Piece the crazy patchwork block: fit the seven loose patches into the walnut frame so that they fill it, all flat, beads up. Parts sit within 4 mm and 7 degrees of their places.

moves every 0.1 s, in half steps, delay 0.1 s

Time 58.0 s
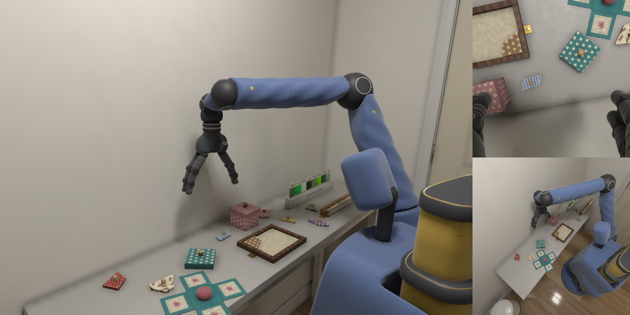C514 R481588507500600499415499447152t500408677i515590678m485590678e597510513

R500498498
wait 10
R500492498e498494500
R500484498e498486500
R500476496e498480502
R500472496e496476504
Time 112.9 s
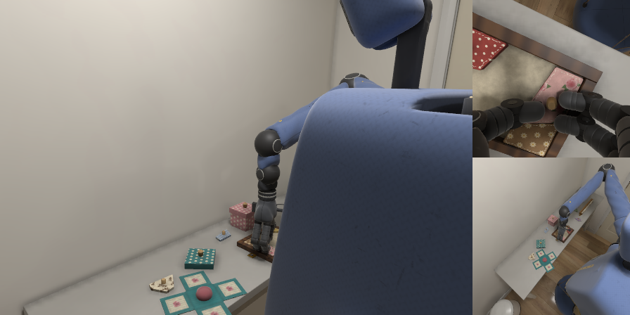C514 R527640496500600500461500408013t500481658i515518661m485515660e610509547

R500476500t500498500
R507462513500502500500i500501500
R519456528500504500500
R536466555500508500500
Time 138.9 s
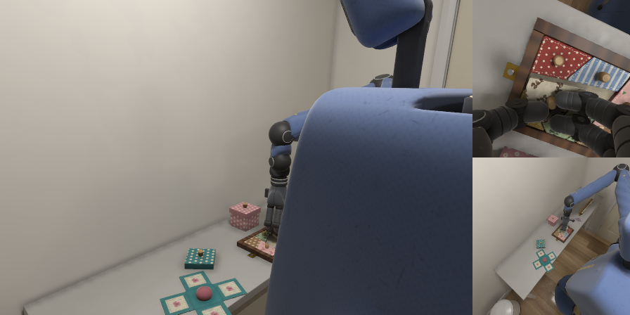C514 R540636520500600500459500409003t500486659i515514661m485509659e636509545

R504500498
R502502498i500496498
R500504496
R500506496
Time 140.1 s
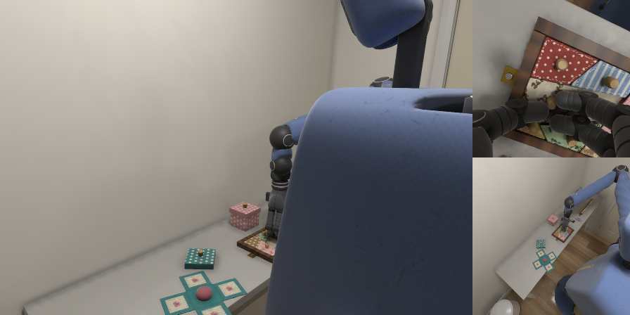C514 R541640520500600500459500409003t500486659i515513660m485509659e637512545

hold
hold
hold
hold
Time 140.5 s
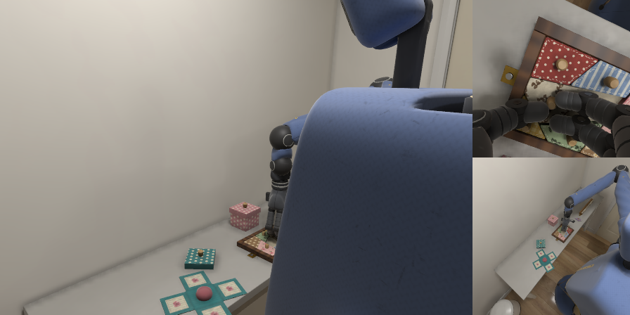C514 R541640520500600500459500409003t500486659i515514660m485509659e637512545

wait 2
Rt500501499i500497498
Rt500501500i500499500
Rt500499500i500501500m500501500
Rt500498500i500502500m500503500
Rt500496500i500504500m500504500
Rt500496500i500504500m500505500
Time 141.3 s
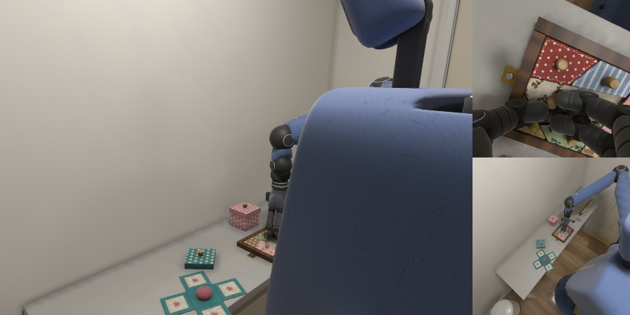C514 R541640520500600500459500409005t500485659i515515661m485510659e637512545

Rm500505500
Ri500501500m500504501
Rt500497500i500502500m500505501
R500490496m500505501
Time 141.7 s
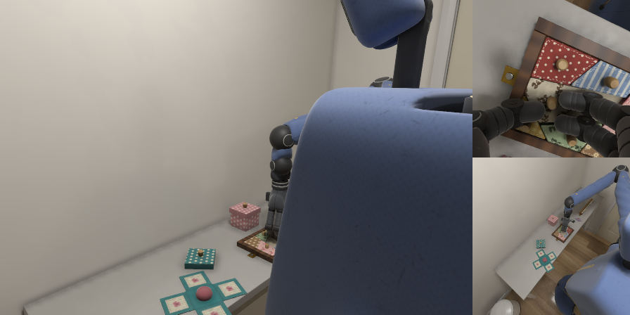C514 R541640520500600500459500409013t500481659i515518661m485515659e637512545

R502478498i500502499
R509464505502498498500m500502500
R522458514500496498500
R541464532500492500500
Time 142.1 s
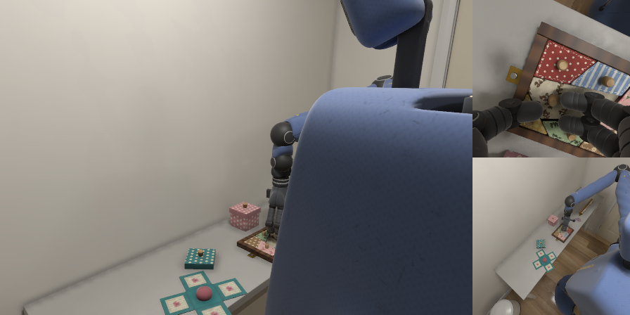C514 R542636521500600501460501408019t500478659i515520660m485520660e638510544

R563478550500490500500e588500477
R579490560500488500500e598508472
R585494568500486498500e597516470
R588496569500484498500e593516466
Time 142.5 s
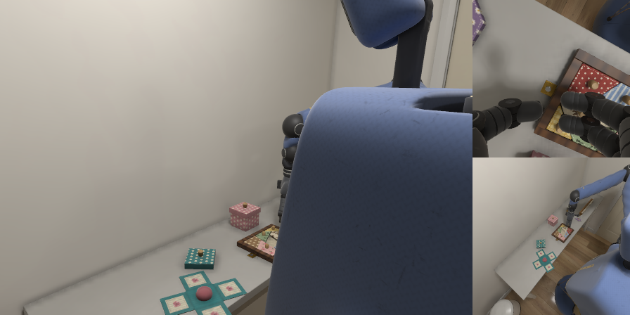C514 R555631531500600500467500406019t500478659i515520660m485520660e656509539

R587496567502484498500e589516465
R581496562502486500500e575520466
R572496557502488500500e565518469
R552498539502490498500
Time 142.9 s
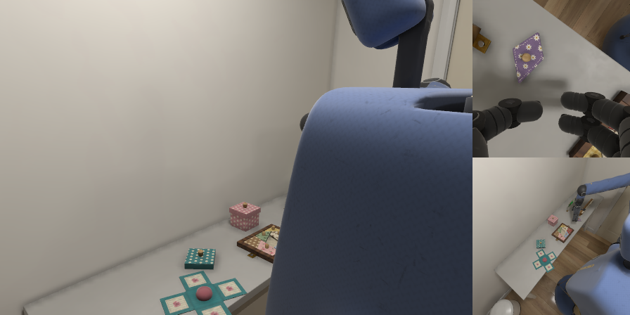C514 R574631547500600500478499402019t500478659i515520660m485520660e676512532

R531498523
R511496509502498498500
hold
hold
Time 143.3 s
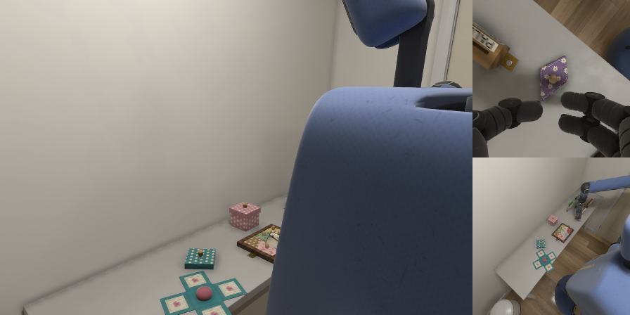C514 R582631553500600500483500401019t500478659i515520660m485520660e682514529

R500498498
R502500498
R512510495
R523520492
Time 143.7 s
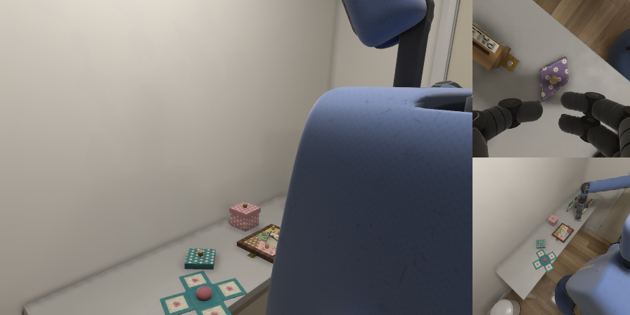C514 R582631553500600500483500401019t500478659i515520660m485520660e682514529

R523530490
R515534492
R506530495
R500522498t500503500i500497500m500497500
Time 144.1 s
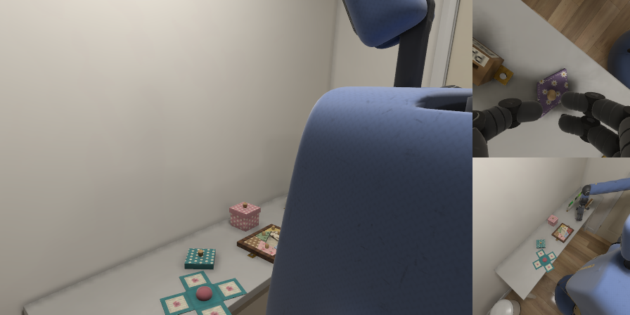C514 R587638552501600500483500401019t500478659i515520660m485520660e685518528

R500516498t500503499i500499500m500498499e502502500
R500508498t500504500i500497500m500497500e500502500
Rt500504500i500495500m500495500
hold
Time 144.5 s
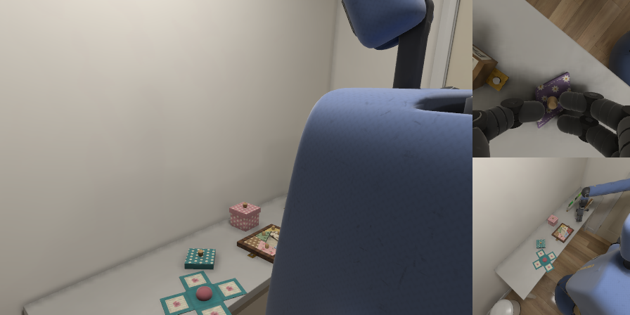C514 R587642552501600500483500401015t500481658i515519660m485518660e684519528

Rt500503500i500495500m500495500
Rt500503500i500495500m500495500
Rt500504500i500495500m500495500
Rt500499500i500501500m500495500
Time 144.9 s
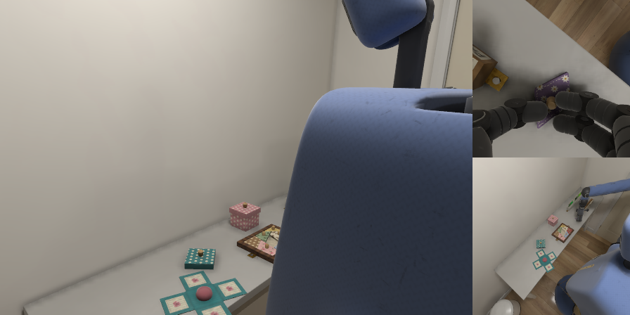C514 R587642552500600500483500401006t500485659i515513660m485512660e685519528

Rt500500499i500499499m500500499
Rt500502498i500497498m500500499
hold
hold
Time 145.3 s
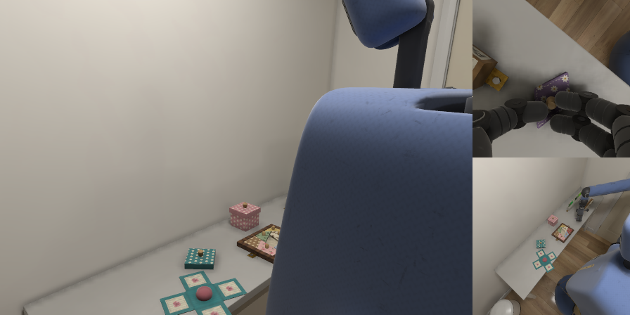C514 R587642552500600500483500401004t500485658i515513660m485510659e685519528

R500488496
R497476494500502500500
R487460487500508500500
R471450477500516500500
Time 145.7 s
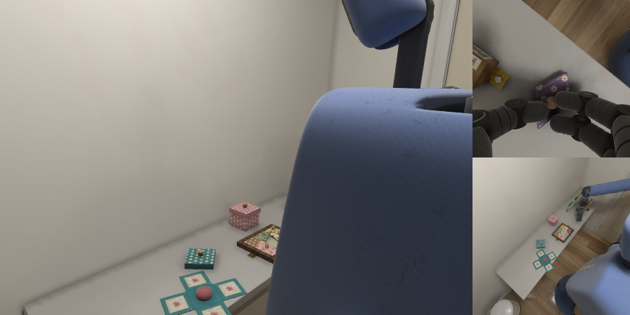C514 R586639552500600500481500402004t500485658i515513660m485510659e685518528

R450456459500526500500e465478516
R430470443500538500500e444472526
R415486432500546500500
R410494429500548500500
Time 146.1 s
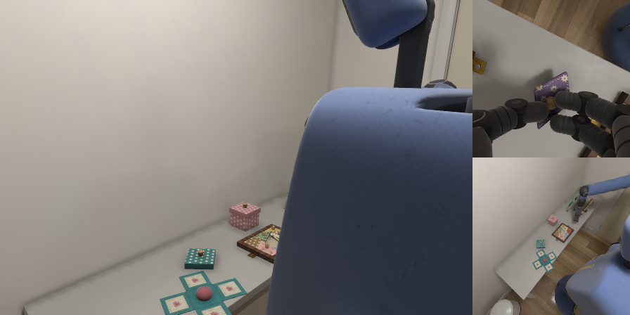C514 R574631542500600501459501409004t500485658i515513660m485510659e677513531

R410498427500550500500e412490539
R410498425500550500500e403486536
R408498425500550502500e401490532
R408498427498550502500e400494528
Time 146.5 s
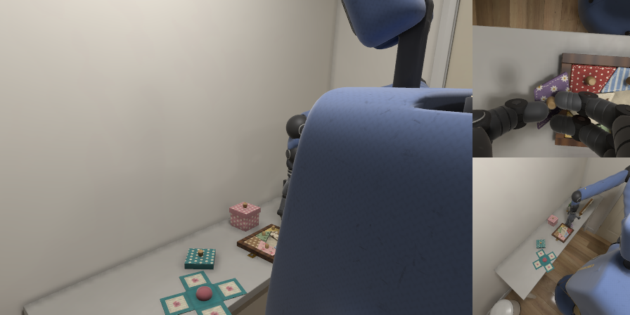C514 R554631526501600501428502431004t500485658i515513660m485510659e656509540

R415502432498546502500e402500524
R427508439500540502500e413506519
R447516455500530502500
R467522471498518502500
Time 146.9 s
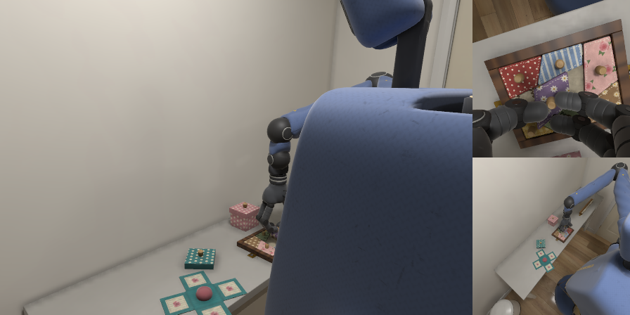C514 R537633512501600501409501458004t500485658i515513660m485510659e632507545

R485518488498508502500
R497512494
hold
hold
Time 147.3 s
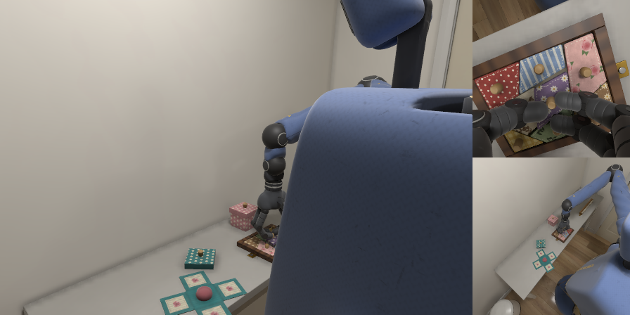C514 R534637510500600500407500463004t500485658i515513660m485510659e626511546

hold
R498498496500498500500
R498500496500494500500
R497500494500494500500
R500502496
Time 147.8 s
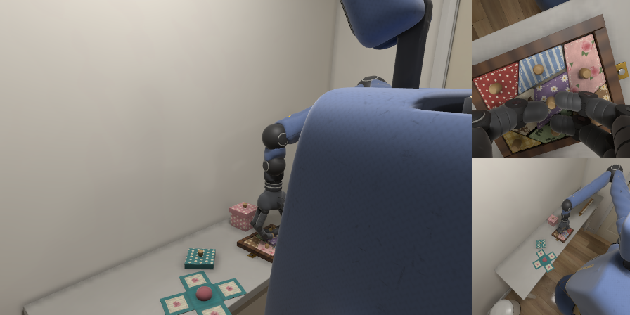C514 R534637509500600500408500461004t500485658i515513660m485510659e626511547

R500504496
R500506498
R500506498
R500504498
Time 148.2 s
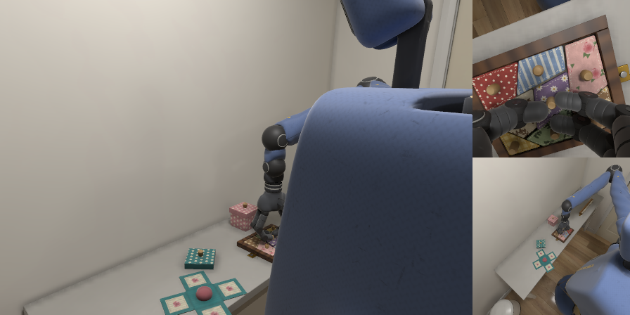C514 R534639509500600500408500460004t500485658i515513660m485510659e625512547

R500504498
R500502498
R500502498
R500502498
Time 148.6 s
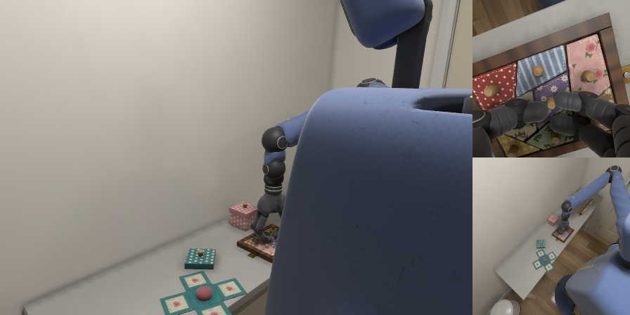C514 R534640509500600500408500460004t500485658i515513660m485510659e625513547

R500498498
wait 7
R498498496t500501500
Ri500499500
Rt500499500i500501500m500501500
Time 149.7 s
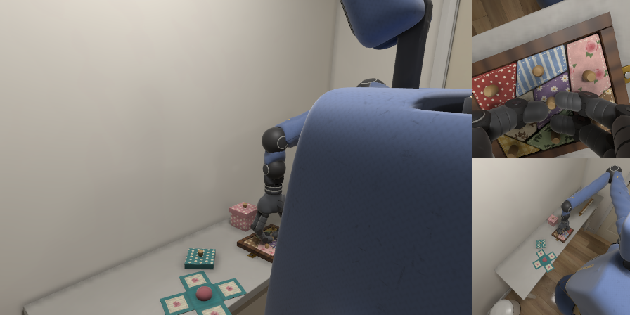C514 R534640509500600500408500460004t500485658i515513660m485510659e625513547

R500498498t500498500i500503500m500503500
Rt500496500i500504500m500504500
Rt500496500i500504500m500504500
Rt500498500i500502500m500505500
Rm500504501
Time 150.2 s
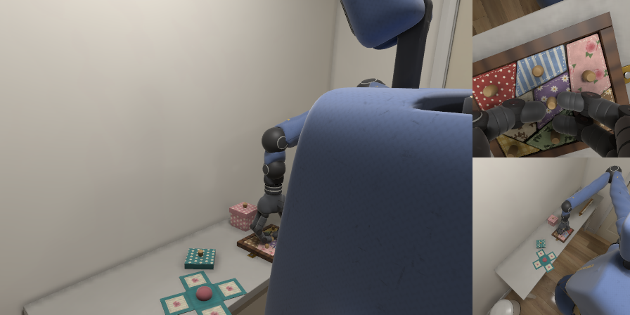C514 R534640509500600500408500460011t500482659i515517660m485513659e625513547

R500496498t500497500i500503500m500506501
R500486498
R500472498t500497500i500503500m500504500
R500450500t500490500i500510500m500511500
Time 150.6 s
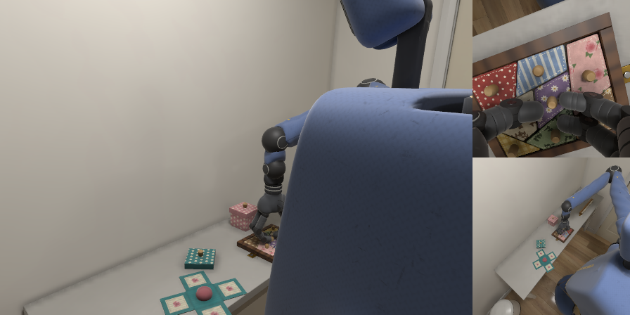C514 R534639509500600500408500460017t500479658i515519660m485519660e626513547

R502430502t500484504i500518505m500518505
R502414504t500484505i500517506m500517506e526448483
R502408502t500490504e524444481
R500406500e522448482
